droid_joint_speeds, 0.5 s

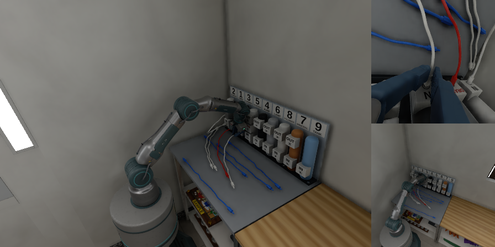R joints -1 45 70 27 62 -9, 724 117 71, 8 40 -91, 1 91 40, 8. Torso joints 38. Base. Camera -30 -898 867, 33 82 -48, 89 -43 -13

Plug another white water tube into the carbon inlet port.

[0.00, 0.00, 0.00, 0.00, 0.00, 0.00, 0.75, 0.000, 0.000, 0.000, 0.000]
